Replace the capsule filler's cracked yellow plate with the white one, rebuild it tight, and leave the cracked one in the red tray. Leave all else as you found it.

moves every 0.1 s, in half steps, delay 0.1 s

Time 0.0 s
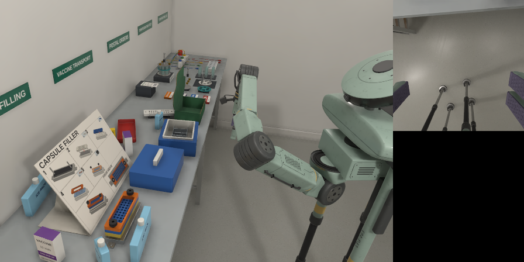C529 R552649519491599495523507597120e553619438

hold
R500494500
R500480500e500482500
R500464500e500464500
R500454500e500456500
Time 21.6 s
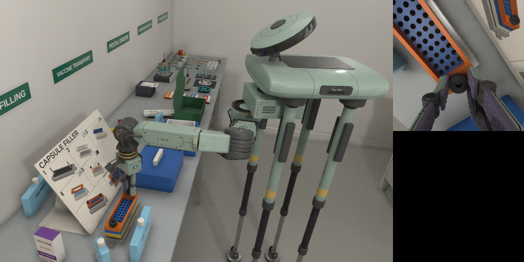C529 R454684466500600500417500556024e544623456

R500500500500384500500e500498500
R500500500500382500500e500506498
R500500500500382500500
R500500500500384500500
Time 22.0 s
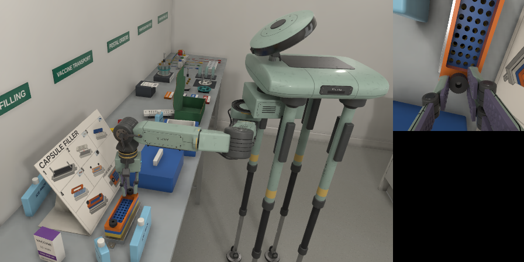C529 R454684466500600500404500470024e543623456

R500500500500382500500e500476508
R500500500500390500500
R500500500500430500500
hold
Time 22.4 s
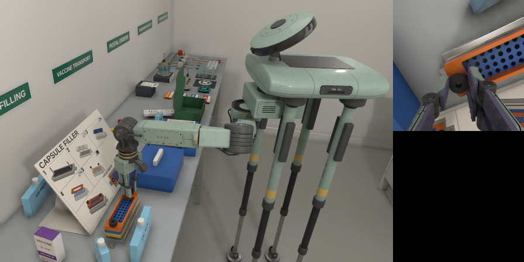C529 R454684466500600500456500410024e544618457

hold
hold
R500500500500550500510
R500500500500600500509
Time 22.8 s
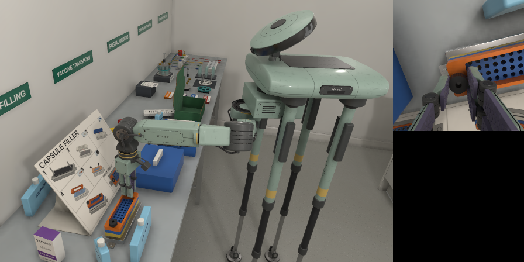C529 R454684466500600500455500411024e544619457

R500500500500614500500
R500500500500616500500
R500500500500618500500
R500500500500620500500
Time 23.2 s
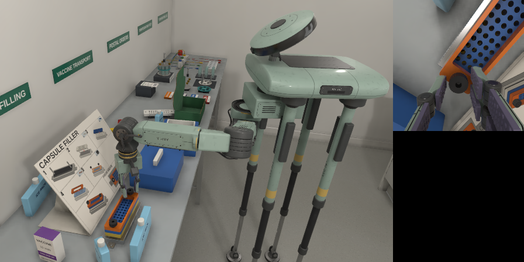C529 R454684466500600500403500476033e543625455

R500500500500620500500
R500500500500618500500e498530492
R500500500500616500500
R500500500500616500500
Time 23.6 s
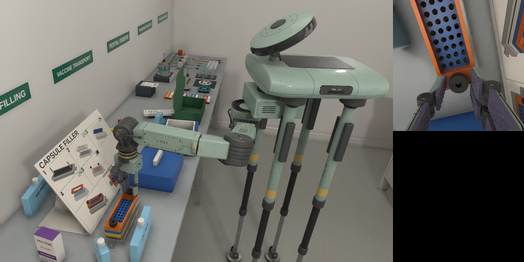C529 R454684466500600500421500562033e543631453

R500500500500618500500
R500500500500618500500
R500500500500616500500
R500500500500620500500
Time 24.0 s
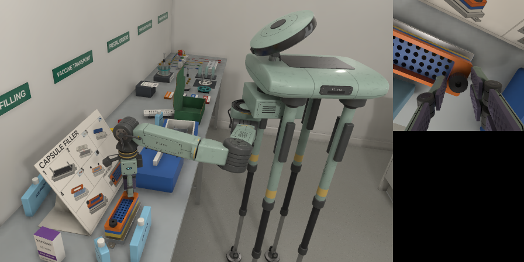C529 R454684466500600500499500600033e542634452

R500500500500618500500
R500502500500616500500
R500500500500618500500
R500500500500620500500
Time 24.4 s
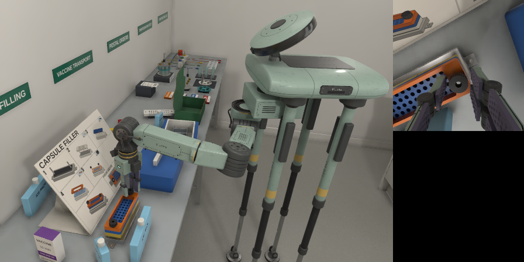C529 R454684466500600500578500563033e542638452

R500500500500616500500e502498500
R500500500500616500500e502488502
R500500500500616500500
R500500500500618500500
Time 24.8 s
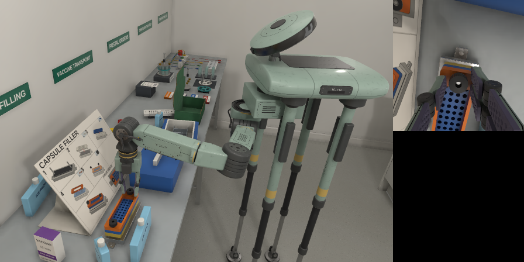C529 R454684466500600500598500479033e542638452

R500500500500618500500
R500500500500604500482e498500500
R500500500500518500500e504470504
R500500500500430500500
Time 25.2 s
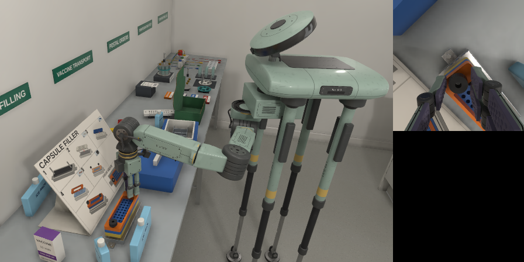C529 R454684466500600500557500418029e542636452

R500500500500388500500
R500500500500382500500
R500500500500382500500
R500500500500382500500
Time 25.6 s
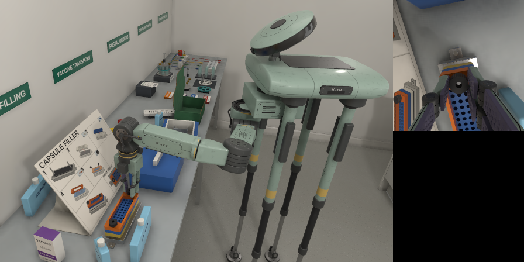C529 R454684466500600500599500486024e543632453

R500500500500384500500
R500500500500384500500
R500500500500380500500e502486504
R500500500500384500500
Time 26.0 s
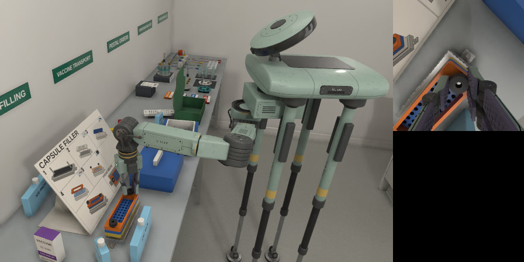C529 R454684466500600500573500568023e543628454

R500500500500382500500
R500500500500380500500
R500500500500380500500
R500500500500382500500e502486504
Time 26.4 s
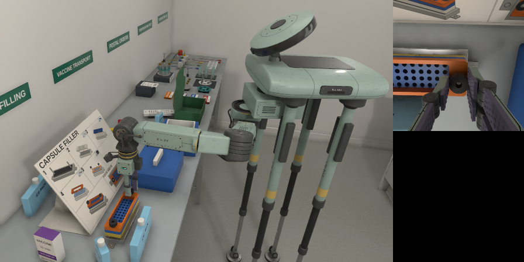C529 R454684466500600500492500600023e543622456

R500500500500384500500e500510496
R500500500500384500500e500510496
R500500500500380500500
R500500500500382500500e500500500
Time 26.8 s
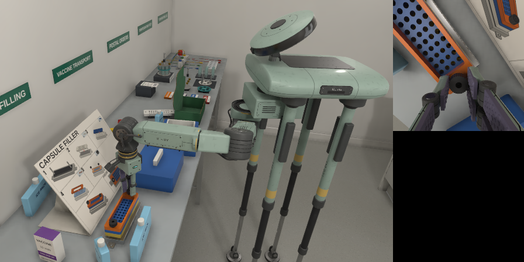C529 R454683466500600500418500557023e543622456

R500500500500380500500e500502500
R500500500500380500500e500496502
R500500500498380500500e500506498
R500500500500380500500
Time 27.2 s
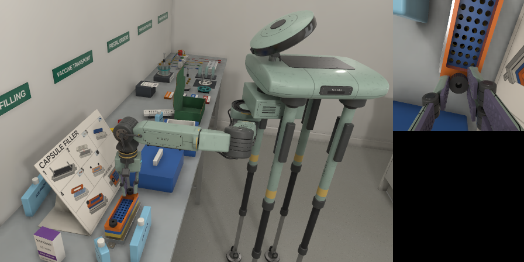C529 R454683466500600500404500471023e544623455

R500500500500382500500
R500500500500388500500
R500500500500432500500
R500500500500476500500
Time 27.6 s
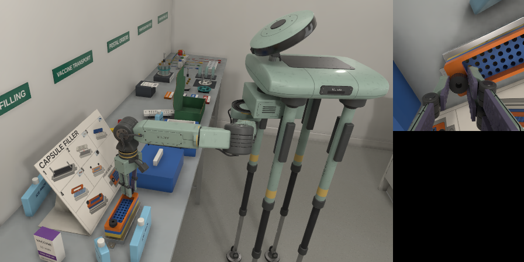C529 R454683466500600500456500410023e544619457

hold
hold
R500500500500550500510
R500500500500600500509e497530488
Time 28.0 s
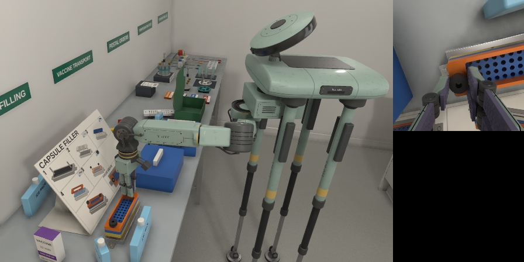C529 R454683466500600500456500410023e544619457

R500500500500616500500
R500500500500616500500
R500500500500616500500
R500500500500618500500
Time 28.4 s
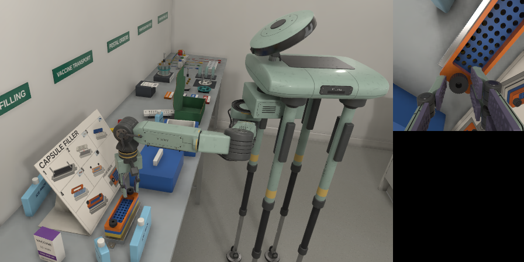C529 R454683466500600500403500476033e543626454

R498500500500618500500
R500500500500620500500
R500500500500618500500
R500500500500620500500
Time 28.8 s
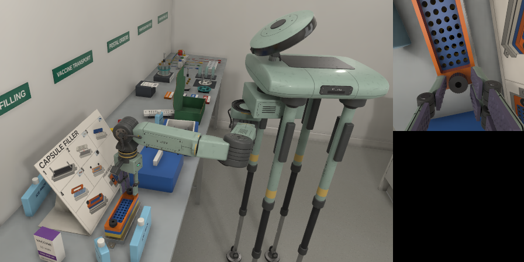C529 R454683466500600500421500561033e543631453

R500502500500618500500
R500500500500616500500
R500500500500616500500
R500500500500618500500
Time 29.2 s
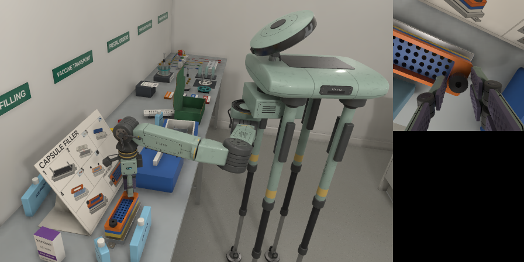C529 R454683466500600500498500600033e542634452

R500500500500620500500
R500500500500618500500e498524496
R500500500500616500500
R500502500500618500500e500490502
